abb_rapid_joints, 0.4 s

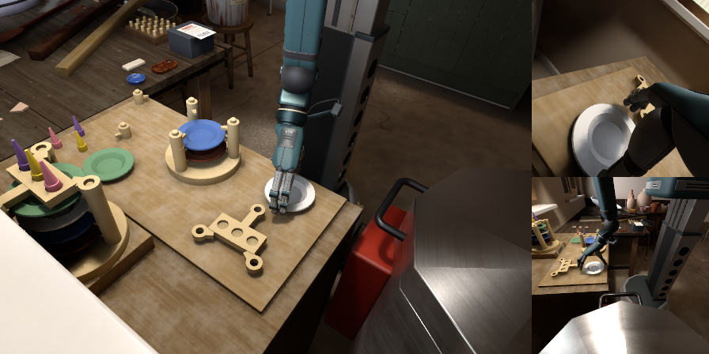R joints -25 74 116 -50 9, 447 200 754, 1 11 -99, 95 30 4, 96, tips 15 -21 118, 21 114 120, 4 115 121. Torso joints 772. Camera 912 448 1294, -60 -40 -70, -60 80 5
MoveAbsJ [-24.7,74.4,115.9,-50.0,9.1], vmax, fine, tool0;
g_MoveTo 96.0;
Set_thumb [15.1,-21.3,118.5];
Set_index [21.2,114.3,119.6];
Set_middle [3.9,115.0,120.6];
Set_torso [772.3];

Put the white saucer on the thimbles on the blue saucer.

MoveAbsJ [-24.9,76.2,114.5,-50.4,9.3], vmax, fine, tool0;
Set_thumb [15.2,-20.5,118.0];
Set_index [21.2,113.0,120.3];
Set_middle [3.9,113.5,120.6];
